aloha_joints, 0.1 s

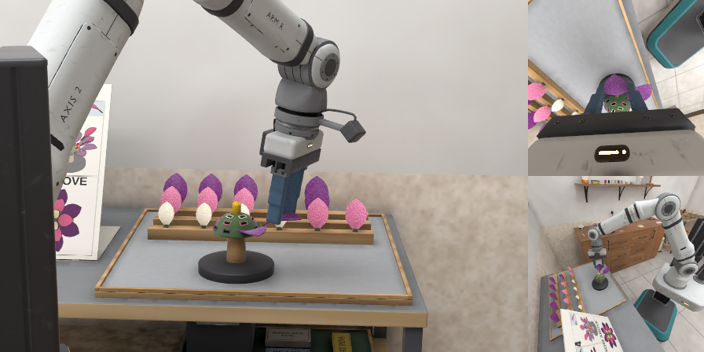R joints 57 31 88 9 64 74, 397 -457 114, 9 13 -99, -71 70 3, 42. Torso joints 411. Camera -757 -1 464, 91 -34 -23, -34 -94 1
[0.992, 0.546, 1.539, 0.161, 1.122, 1.287, 0.38, 0.411]

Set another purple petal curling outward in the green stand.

[0.984, 0.548, 1.547, 0.163, 1.113, 1.294, 0.35, 0.411]
